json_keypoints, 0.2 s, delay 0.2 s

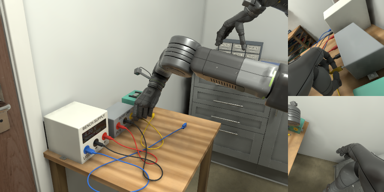R 433 -57 303, 0 0 -100, 100 0 0, 96, tips 15 -12 123, 21 106 124, 4 106 125, -13 107 122, -28 104 102. L 561 316 32, 4 19 -98, 37 -91 -16, 0, tips 18 -36 105, 19 -56 107, 6 -45 63, -10 -43 56, -22 -42 51. Base. Camera -91 867 501, 69 -61 -39, -66 -75 1
{"right": {"points": [433.4, -56.9, 423.2, 375.1, -57.1, 303.4, 491.1, -57.1, 303.1], "thumb": [15.0, -12.0, 123.1], "index": [21.1, 105.6, 124.2], "middle": [4.0, 106.3, 125.3], "ring": [-12.5, 106.7, 121.6], "little": [-28.1, 104.4, 102.2]}, "left": {"points": [555.9, 293.6, 150.2, 564.7, 307.3, 30.8, 557.3, 325.6, 34.1], "thumb": [17.5, -36.3, 105.0], "index": [18.7, -56.0, 107.2], "middle": [6.5, -44.7, 62.8], "ring": [-10.4, -42.7, 56.0], "little": [-22.0, -42.0, 51.1]}, "base": [0.0, 0.0, 0.000]}

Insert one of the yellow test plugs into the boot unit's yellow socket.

{"right": {"points": [433.5, -57.0, 423.2, 375.1, -57.3, 303.4, 491.1, -57.3, 303.0], "thumb": [14.9, -12.0, 123.1]}, "left": {"points": [556.7, 291.9, 149.3, 565.9, 305.7, 30.0, 558.5, 324.0, 33.2], "thumb": [20.5, -54.3, 95.0], "index": [22.7, -38.0, 94.2], "middle": [6.5, -44.2, 63.0], "ring": [-10.2, -42.6, 56.0], "little": [-21.3, -41.1, 51.8]}, "base": [0.2, 0.1, 0.000]}
